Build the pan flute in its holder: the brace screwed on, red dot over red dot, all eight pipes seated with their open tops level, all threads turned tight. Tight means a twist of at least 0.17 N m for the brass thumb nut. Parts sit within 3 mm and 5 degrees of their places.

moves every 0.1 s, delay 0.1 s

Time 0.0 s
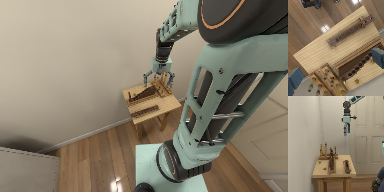C551 R520612360499600499400499494138e527502282

hold
B501498503
B505493510
B509487519
B514480528
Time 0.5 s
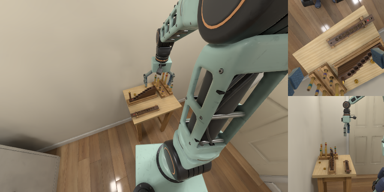C551 R520612360500600499400500494138e527502282

B518475537
B521471543
B523468547
B524467547
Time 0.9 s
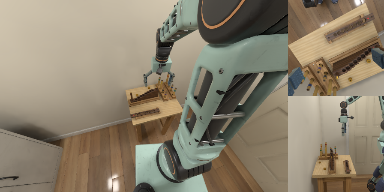C551 R520612360500600499400500494138e527502282

B524467548
B523469546
B521472541
B518476536
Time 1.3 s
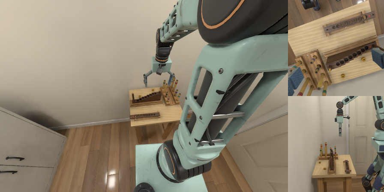C551 R520612360500600499400500494138e527502282

B513481528
B509488519
B504494509
hold
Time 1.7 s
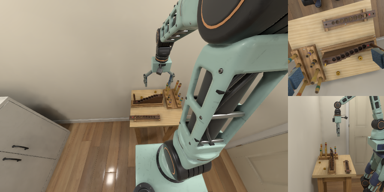C552 R520612359499600499400499494138e526502282

hold
hold
hold
R497508497500496500460
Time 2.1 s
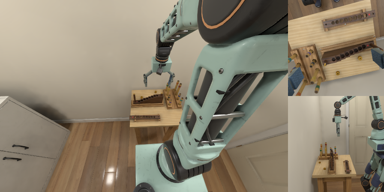C551 R520612360499600499400499494138e527502282

R493518493500491500460
R489529489500485500460
R487535487500478500460
R485540484500471500460
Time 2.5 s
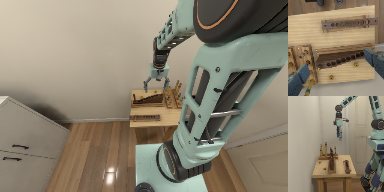C551 R516623355500600499404499471102e525502285

R484541484501467500460
R485542484501464500464
R485542484500463500500
R485543484500462500500
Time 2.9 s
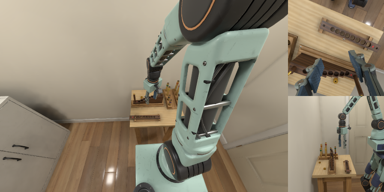C551 R509641348500600500432500427051e523505293

R484543484500462500500
R485542484500464500500
R486542485500468500500
R487539486500474501500
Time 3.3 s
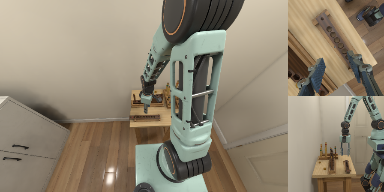C551 R503660341501600499479500402051e519512306

R488535489501480501500
R493526493501487500500
R497518496500493500500
R499510499
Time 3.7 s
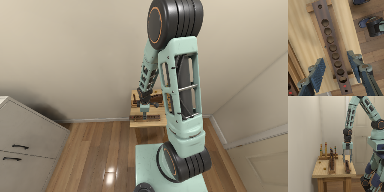C551 R500672338500600500502500400051e513519315

hold
hold
hold
R501508502
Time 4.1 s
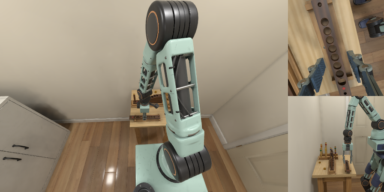C551 R499673338500600500502500400051e513520315

R502517503
R501520502
R500518501
R500511501
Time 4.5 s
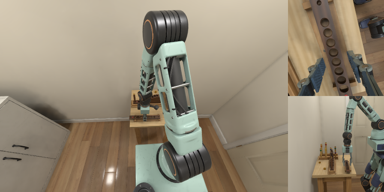C551 R500681339500600500502500400051e510526321

R500504500
hold
R500499499500500500475
hold
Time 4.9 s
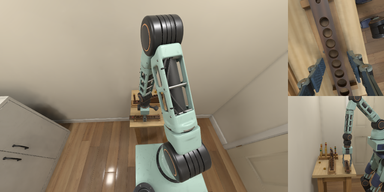C551 R500682339500600500502500400051e510526322

hold
hold
hold
hold
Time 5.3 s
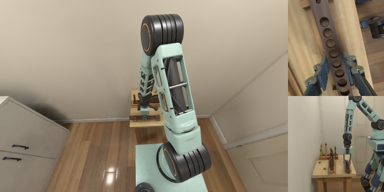C551 R500682338500600500502500400031e510526322

R500500500500500500492
hold
hold
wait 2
R500490501
